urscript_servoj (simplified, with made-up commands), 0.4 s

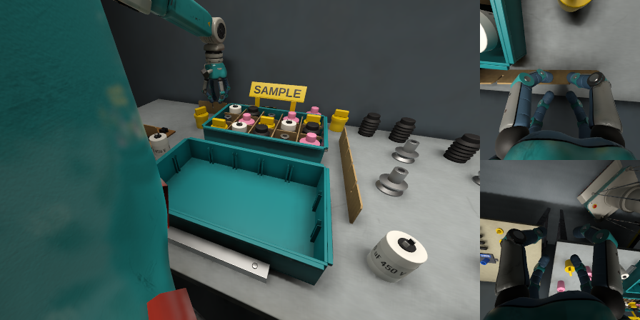R joints 58 83 -53 119 93 -89 -41, 383 -363 200, 0 0 -100, 0 100 0, 56, tips 0 -35 123, 35 0 123, 0 34 123, -34 0 123. L joints 50 75 -71 40 -74 71 150, 422 704 63, 0 0 -100, -100 4 0, 33, tips 0 23 123, 23 0 123, 0 -23 123, -23 0 123. Torso joints 524. Base. Head 57 37. Camera 123 73 282, 43 67 -60, 84 -54 0
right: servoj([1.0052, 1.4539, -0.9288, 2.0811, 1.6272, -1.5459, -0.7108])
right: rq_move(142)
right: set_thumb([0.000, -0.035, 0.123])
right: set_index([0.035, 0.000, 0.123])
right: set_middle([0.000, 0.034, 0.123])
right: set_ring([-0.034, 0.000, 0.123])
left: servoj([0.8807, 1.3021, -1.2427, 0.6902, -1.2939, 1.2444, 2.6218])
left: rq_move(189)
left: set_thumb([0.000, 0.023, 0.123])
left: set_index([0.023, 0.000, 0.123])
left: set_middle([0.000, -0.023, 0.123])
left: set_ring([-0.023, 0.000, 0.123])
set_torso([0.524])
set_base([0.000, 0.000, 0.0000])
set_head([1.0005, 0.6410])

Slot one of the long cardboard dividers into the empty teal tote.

right: set_middle([0.000, 0.035, 0.123])
right: set_ring([-0.035, 0.000, 0.123])
left: servoj([0.8596, 1.2513, -1.2406, 0.6215, -1.2876, 1.2203, 2.5801])
left: rq_move(193)
left: set_middle([0.000, -0.022, 0.123])
set_head([0.9981, 0.6410])
